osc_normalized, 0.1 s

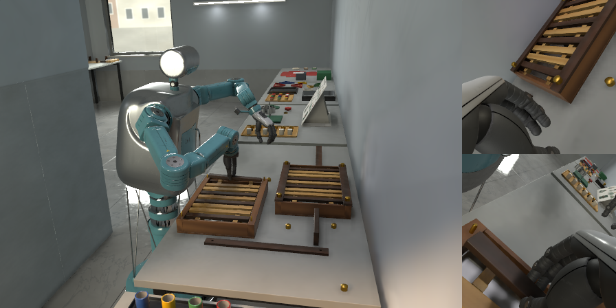R 358 -118 78, 0 0 -100, -2 100 0, 17, tips 15 31 124, 23 63 125, 7 63 125. L 458 180 137, 0 0 -100, -94 34 0, 25, tips 15 -26 124, 23 -67 125, 6 -67 125. Base. Camera 699 -1574 686, -21 92 -33, 98 21 -4

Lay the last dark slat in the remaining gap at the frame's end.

[0.000, 0.005, -0.001, -0.001, -0.030, 0.014, 0.94, -0.009, -0.001, 0.005, 0.000, 0.000, 0.000, -0.004, -0.007, -0.005, 0.000, 0.000, 0.000, 0.000, 0.000, 0.000, 0.46, 0.000, 0.000, 0.000, 0.000, 0.000, 0.000, 0.000, 0.000, 0.000, 0.000, 0.000, 0.000]
